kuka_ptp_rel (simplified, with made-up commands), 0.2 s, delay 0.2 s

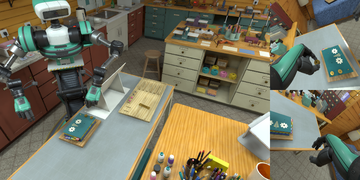R joints 25 47 -25 110 41 -66 18, 521 -234 187, 8 1 -100, 96 26 8, 29, tips 15 25 124, 23 69 125, 6 69 125, -10 41 66, -22 39 60. L joints 79 40 -78 77 89 -58 8, 584 117 242, -19 -16 -97, -85 52 8, 7, tips 15 -31 124, 15 -61 125, 6 -45 62, -10 -42 56, -22 -42 51. Torso joints 352. Base. Camera 1424 107 977, -74 27 -61, 33 94 1

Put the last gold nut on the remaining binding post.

R: PTP_REL {A1 0.08, A2 0.05, A3 0.07, A4 0.04, A5 0.12, A6 -0.09, A7 -0.02}
R: GRIP(29.5)
L: PTP_REL {A1 -1.69, A2 -0.31, A3 -4.17, A4 6.62, A5 -12.69, A6 1.39, A7 11.92}
L: GRIP(0.0)
SET_torso({t1 -1.0})
